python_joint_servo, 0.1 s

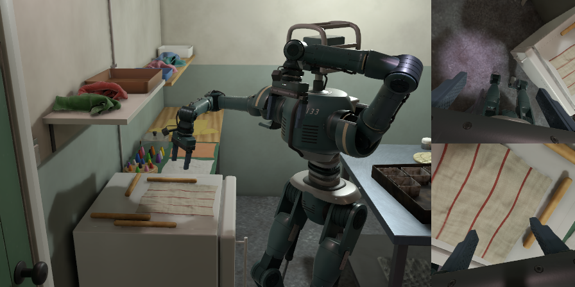R joints 64 80 -64 118 77 -89 36, 398 -386 142, 14 -10 -98, 1 -99 10, 82. L joints 154 38 -111 109 -46 92 -116, 343 142 432, 17 0 -99, 0 -100 0, 110. Torso joints 436. Base. Camera 1245 1020 773, -56 -76 -32, -81 59 0
right.servo_j([1.110, 1.395, -1.115, 2.067, 1.336, -1.560, 0.632])
right.gripper.move(0.082)
left.servo_j([2.685, 0.658, -1.934, 1.896, -0.809, 1.607, -2.028])
left.gripper.move(0.110)
torso.move(0.436)
base.move(0.000, 0.000, 0.000)

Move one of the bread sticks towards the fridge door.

right.servo_j([1.080, 1.413, -1.127, 1.972, 1.338, -1.492, 0.398])
right.gripper.move(0.077)
